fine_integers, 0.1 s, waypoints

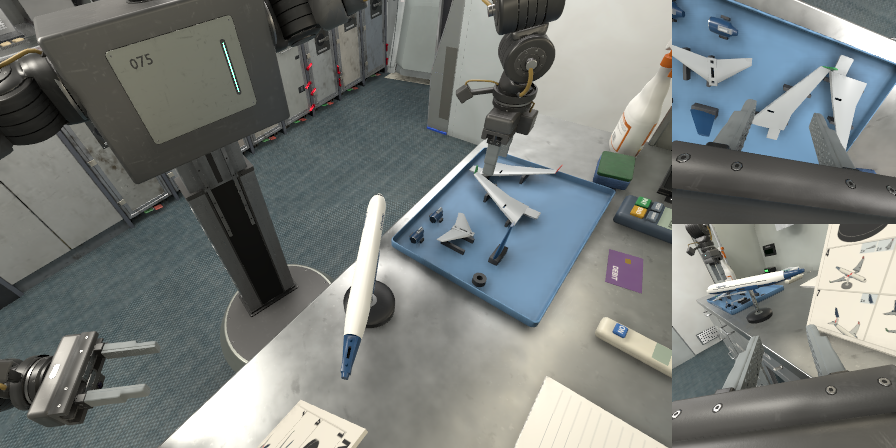R 462 -276 113, 47 88 -11, 88 -47 0, 50. L 490 444 123, 0 0 -100, -28 96 0, 62. Base. Camera 807 -120 574, -61 33 -72, 57 81 -11
46243,-27607,11300,-16566,-9921,-14875,5002,48989,44374,12331,4433,-31071,26,6216,0,0,0

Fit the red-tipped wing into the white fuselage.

46264,-27638,11232,-16568,-9923,-14873,5002,48584,48463,10720,6341,-30765,-37,6216,-13,0,-4
